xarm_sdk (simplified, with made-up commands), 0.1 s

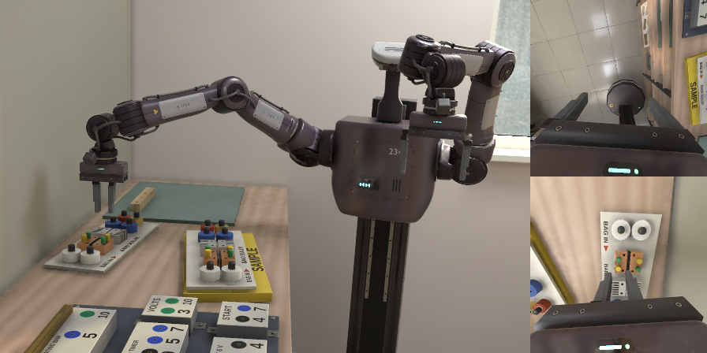R 486 -658 131, 0 0 -100, 27 -96 0, 24. L 493 137 318, 0 0 -100, 0 -100 0, 110. Base. Camera 1749 155 560, -93 -28 -22, -30 95 5
right.set_servo_cartesian([486.3, -657.7, 131.4, -179.8, -0.2, 15.6])
right.set_gripper_position(182)
left.set_servo_cartesian([493.4, 137.3, 318.1, -179.9, 0.1, 0.0])
left.set_gripper_position(850)
base.move(0.0, 0.0, 0.0)

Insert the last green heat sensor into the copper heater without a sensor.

right.set_servo_cartesian([459.2, -661.4, 172.6, -179.8, -0.1, 15.6])
right.set_gripper_position(452)
left.set_servo_cartesian([493.3, 136.9, 318.2, -179.9, 0.0, 0.0])
